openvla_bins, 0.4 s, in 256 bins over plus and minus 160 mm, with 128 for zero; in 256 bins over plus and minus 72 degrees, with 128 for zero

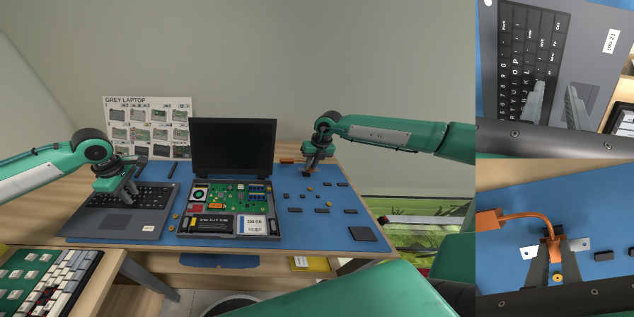R 309 35 681, 0 75 66, 100 2 -2, 15. L -354 125 528, 1 75 66, -4 66 -75, 26. Base. Camera 1340, 0 -75 -66

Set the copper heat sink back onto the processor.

117 146 89 128 128 128 0 128 128 128 128 128 128 61 128 128 128
